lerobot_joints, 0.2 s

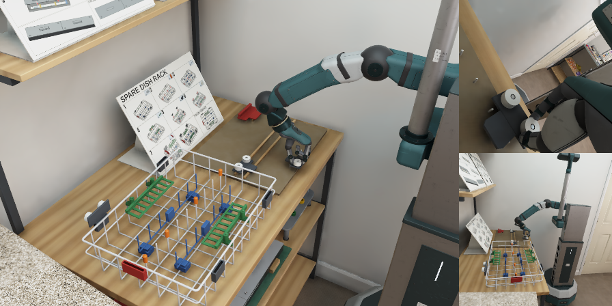R joints -103 74 53 91 169, -53 516 50, -11 -5 -99, 37 -93 1, 8, tips 15 31 124, 15 64 125, 7 45 63. Torso joints 752. Base. Camera -1249 30 998, 69 43 -58, 54 -84 0
{"j1.pos": -103.2, "j2.pos": 74.2, "j3.pos": 52.7, "j4.pos": 90.9, "j5.pos": 169.1, "grip.pos": 9, "thumb_x.pos": 15.0, "thumb_y.pos": 31.1, "thumb_z.pos": 124.2, "index_x.pos": 15.4, "index_y.pos": 64.5, "index_z.pos": 125.1, "middle_x.pos": 6.6, "middle_y.pos": 44.6, "middle_z.pos": 63.0, "t1.pos": 751.5, "forward.pos": 0.0, "left.pos": 0.0, "turn_left.pos": 0.0}

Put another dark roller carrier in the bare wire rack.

{"j1.pos": -103.2, "j2.pos": 75.6, "j3.pos": 51.7, "j4.pos": 90.3, "j5.pos": 169.5, "grip.pos": 0, "thumb_x.pos": 18.0, "thumb_y.pos": 57.2, "thumb_z.pos": 114.1, "index_x.pos": 20.3, "index_y.pos": 37.3, "index_z.pos": 114.2, "middle_x.pos": 6.6, "middle_y.pos": 44.7, "middle_z.pos": 63.0, "t1.pos": 751.5, "forward.pos": 0.0, "left.pos": 0.0, "turn_left.pos": 0.0}
